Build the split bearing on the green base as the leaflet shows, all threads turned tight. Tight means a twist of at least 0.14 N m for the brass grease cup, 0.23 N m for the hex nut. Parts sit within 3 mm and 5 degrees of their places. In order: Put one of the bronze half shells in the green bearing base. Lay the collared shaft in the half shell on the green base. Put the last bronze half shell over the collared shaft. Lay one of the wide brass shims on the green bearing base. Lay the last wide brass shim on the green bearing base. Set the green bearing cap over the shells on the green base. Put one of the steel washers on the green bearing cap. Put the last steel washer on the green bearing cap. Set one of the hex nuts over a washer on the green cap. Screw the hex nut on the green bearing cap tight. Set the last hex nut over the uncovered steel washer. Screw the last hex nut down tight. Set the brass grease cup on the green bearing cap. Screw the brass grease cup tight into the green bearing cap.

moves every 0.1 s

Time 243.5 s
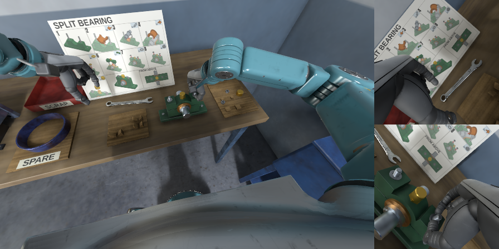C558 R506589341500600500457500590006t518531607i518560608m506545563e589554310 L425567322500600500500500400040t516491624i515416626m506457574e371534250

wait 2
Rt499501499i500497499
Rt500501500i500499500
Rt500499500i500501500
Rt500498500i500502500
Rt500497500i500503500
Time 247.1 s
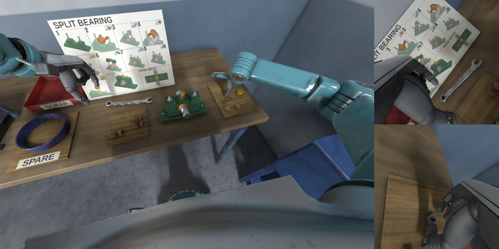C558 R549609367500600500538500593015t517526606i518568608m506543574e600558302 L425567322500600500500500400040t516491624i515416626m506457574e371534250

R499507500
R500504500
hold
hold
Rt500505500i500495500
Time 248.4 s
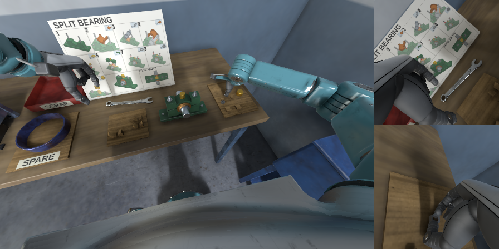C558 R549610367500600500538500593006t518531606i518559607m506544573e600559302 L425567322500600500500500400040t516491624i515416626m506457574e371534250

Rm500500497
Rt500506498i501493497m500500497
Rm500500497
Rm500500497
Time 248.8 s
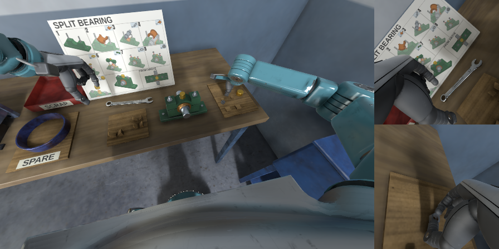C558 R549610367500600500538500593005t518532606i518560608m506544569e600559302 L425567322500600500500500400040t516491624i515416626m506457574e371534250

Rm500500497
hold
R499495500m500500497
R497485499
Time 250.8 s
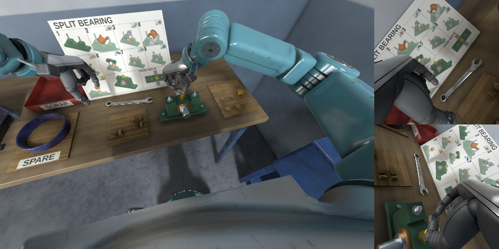C558 R487581337501600500416501554005t518532607i518560608m506545563e579550315 L425568322500600500500500400040t516491624i515416626m506457574e371534250

R480504490499484501500
R487509494
R491510496
R496506498500500500500
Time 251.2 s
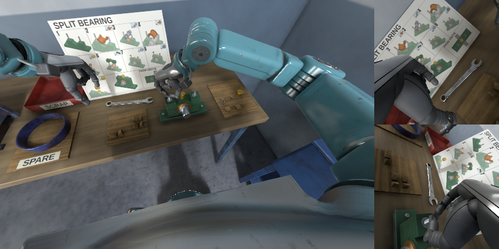C558 R482584334500600500411500545005t518532607i518560608m506545563e574552316 L425567322500600500500500400040t516491624i515416626m506457574e371534250

hold
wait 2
R501500501
R501501501
R501502501
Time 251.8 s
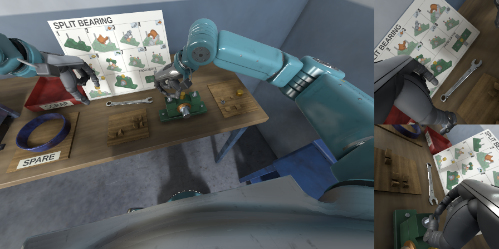C558 R482584335500600500411500545005t518532607i518560608m506545563e574552316 L425567322500600500500500400040t516491624i515416626m506457574e371534250

R500503500
R500503500
R500503500
R500504500
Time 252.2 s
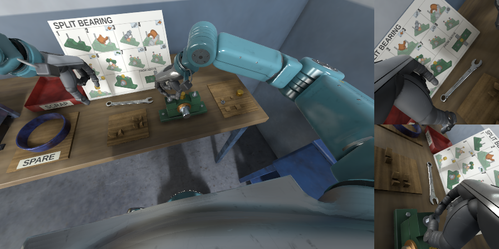C558 R482585335500600500411500545005t518532607i518560608m506545563e574553315 L425567322500600500500500400040t516491624i515416626m506457574e371534250

R500505500
R500506500e502499500
R500505500
R500504500t499505497
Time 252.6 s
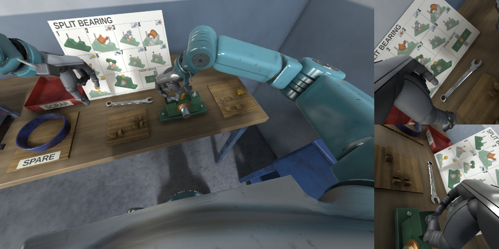C558 R482587335500600500411500545005t518532606i518560608m506545563e575553316 L425567322500600500500500400040t516491624i515416626m506457574e371534250

R500500500
hold
hold
hold
hold
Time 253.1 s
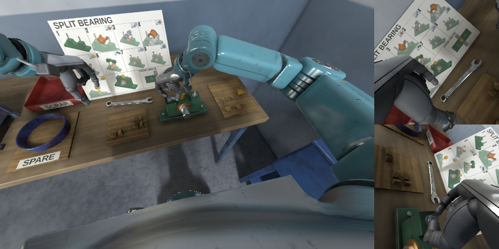C558 R482587335500600500411500545005t518532606i518560608m506545563e575553315 L425567322500600500500500400040t516491624i515416626m506457574e371534250

hold
R501501500501516500500
R501501500501531500500
R501501500500537500500
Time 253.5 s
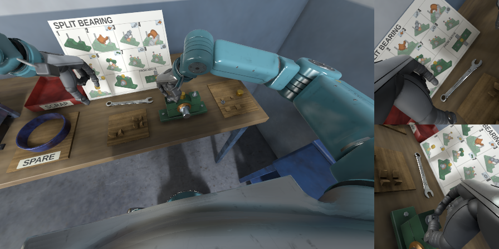C558 R482587335500600500427500568005t517532606i518560608m506545563e573553316 L425567322500600500500500400040t516491624i515416626m506457574e371534250

R501501500500538500500t499503498i501494497
R501501500500538500500t500501499i501498499
R501501500500536500500t500499500i500501500
R501502499500523500500t500498500
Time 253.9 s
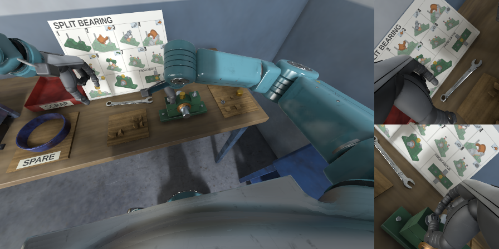C558 R483587334500600500471500596006t517532606i518561608m506545563e563555317 L425567322500600500500500400040t516491624i515416626m506457574e371534250

R500503499t500497501i499502500
R500504499t500497501i499503500
R499504498t500496500i499505500
R499503498t500498500
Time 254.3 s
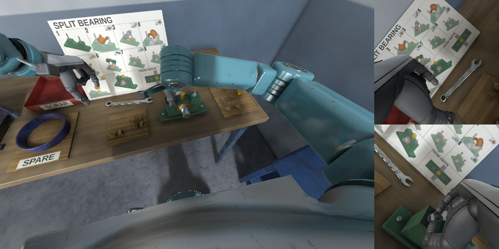C558 R483589334500600500474500596012t517528607i517565608m506545563e561556317 L425567322500600500500500400040t516491624i515416626m506457574e371534250

Rm500499504
Rm500500506
Ri500500499m500500506
R499500500m500500506
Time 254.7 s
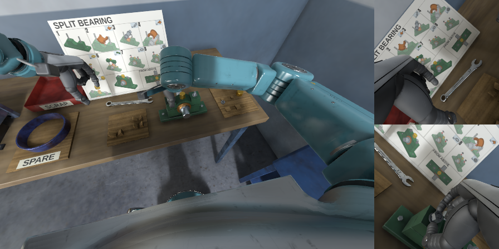C558 R483589334500600500474500596013t517527607i517566608m506544569e561556316 L425567322500600500500500400040t516491624i515416626m506457574e371534250

R495500499m500499505
R491500497
R492500492m500500502e493497501
R497500489
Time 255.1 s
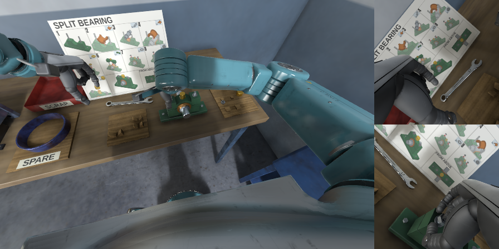C558 R480589331500600500474500596013t517527607i517567608m506543574e558555317 L425567322500600500500500400040t516491624i515416626m506457574e371534250

R504500493
R509500499
R512500503
R515500504
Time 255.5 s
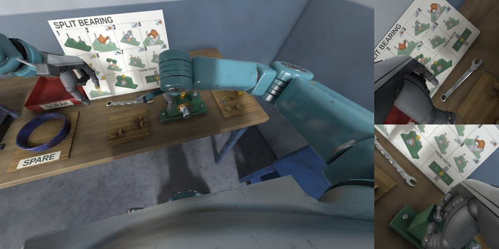C558 R483588331500600501473499596014t517527607i517570608m506544574e561555316 L425568322500600500500500400040t516491624i515416626m506457574e372534250

R517501501i500497500
R514501499i500494499
R504500509
R495500521i500495498
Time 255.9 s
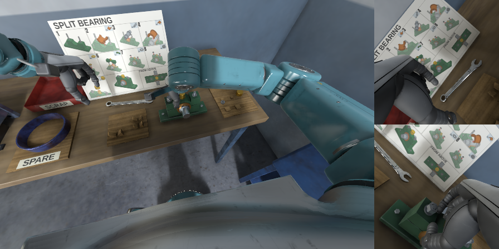C558 R487589333500600500474500596013t517527607i517566608m506544574e565556316 L425567322500600500500500400040t516491624i515416626m506457574e371534250

R491500517i500499499
R489500505i500501500
R488500498
R486500497t502501499
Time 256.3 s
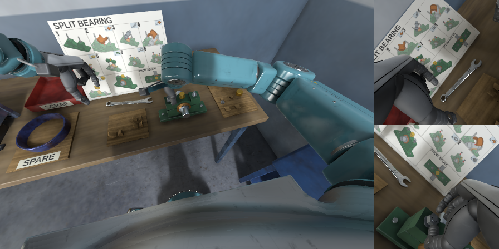C558 R482589336500600500473500596013t514526608i518566607m506544574e561555317 L425567322500600500500500400040t516491624i515416626m506457574e371534250

R484500500t504501498
R486500502t504502498
R496500491
R505500478t501502499e503500500
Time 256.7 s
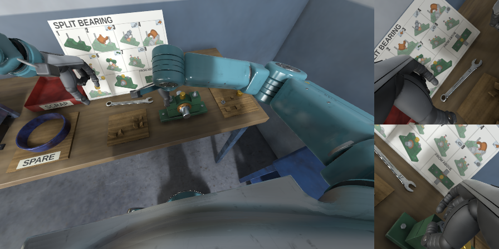C558 R479589333500600500473500596012t518528606i518566608m506544574e557555316 L425567322500600500500500400040t516491624i515416626m506457574e371534250

R510500483t499500500
R511500495
R512501502
R515501503
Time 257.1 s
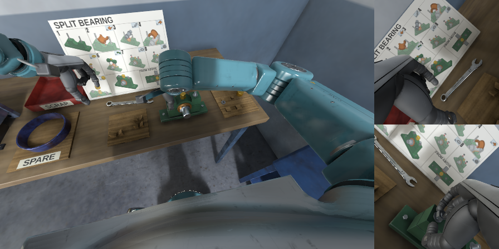C558 R483589331500600501473499596014t518528606i518570608m506544574e561555316 L425568322500600500500500400040t516491624i515416626m506457574e372534250

R517501501
R515501499i500495499
R504500510i500494499
R495500521i500495499
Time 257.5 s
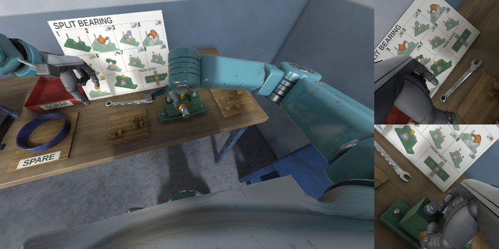C558 R486589334500600500474500596012t517527606i517566608m506544574e565556316 L425567322500600500500500400040t516491624i515416626m506457574e371534250

R490500517i500499499
R489500505i500501500
R488499498
R486499498t502501500
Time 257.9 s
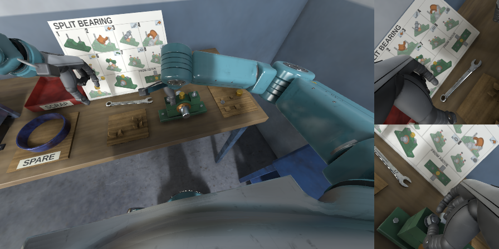C558 R483589336500600500473500596013t515526607i517566608m506544574e561555317 L425567322500600500500500400040t516491624i515416626m506457574e371534250

R485500501
R487500502t503502499
R496500491t501503499
R505500478e502501500
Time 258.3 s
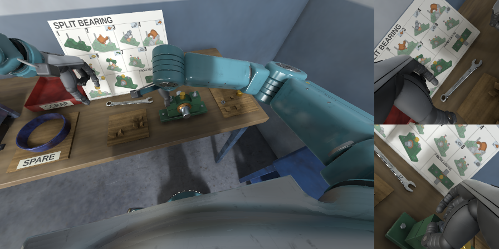C558 R479589333500600500473500596012t518528606i517566608m506544574e557555316 L425568322500600500500500400040t516491624i515416626m506457574e371534250

R510500482t500501500e508500500
R511500495t499499500
R512501502
R516501504
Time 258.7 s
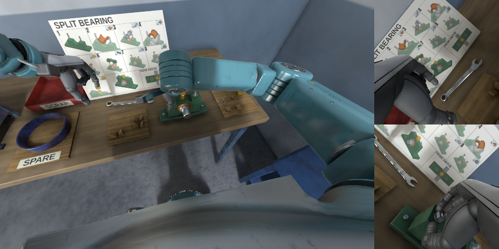C558 R483589331500600501473499596014t518528606i518570609m506544574e561556316 L425568322500600500500500400040t516491624i515416626m506457574e372534250

R518501502
R515501500i500495498
R504500510i500494498
R495500521
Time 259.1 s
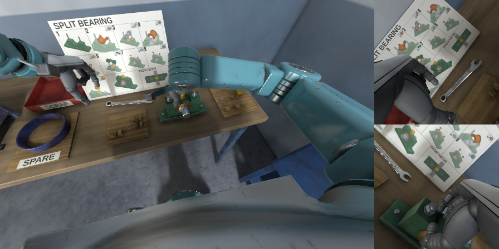C558 R486589334500600500474500596012t517527606i517566607m506544574e565556316 L425568322500600500500500400040t516491624i515416626m506457574e371534250

R490500517i500499500
R489500505i500501500
R488499498
R486500497
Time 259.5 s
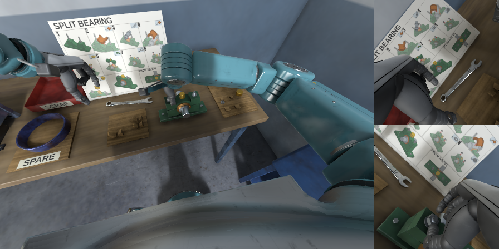C558 R483589337500600500473500596014t515526607i517566607m506544574e561555317 L425567322500600500500500400040t516491624i515416626m506457574e371534250

R485500501t503502499
R487500502
R496500491e496498501
R505500478t501503499
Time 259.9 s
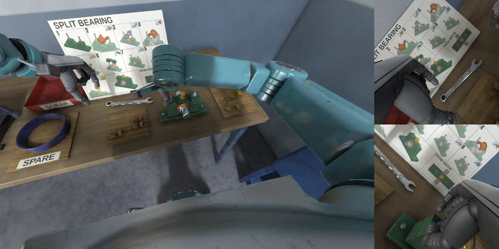C558 R479589333500600500473500596012t518528606i517566607m506544574e557555317 L425568322500600500500500400040t516491624i515416626m506457574e371534250

R510500483t500501500
R511500495t499500500
R512500502t499499500
R516501504i499499500
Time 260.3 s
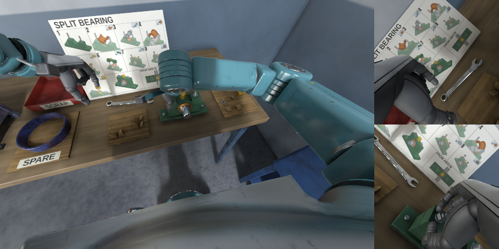C558 R482588330499600500472499596013t518528606i519569608m506544574e561556317 L425568322500600500500500400040t516491624i515416626m506457574e372534250

R520501503
R520502502i499495499
R506501510i500494498
R494500521i500496499
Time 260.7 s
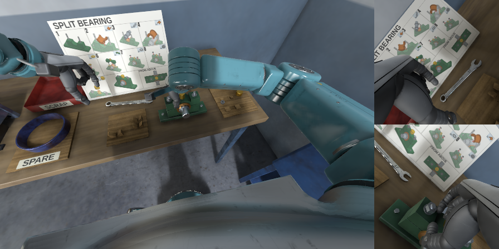C558 R486589334500600500473500596012t517527606i517566607m506544574e565556316 L425567322500600500500500400040t516491624i515416626m506457574e371534250

R490500517i500499500
R489499505i500501500
R488499498
R486499498
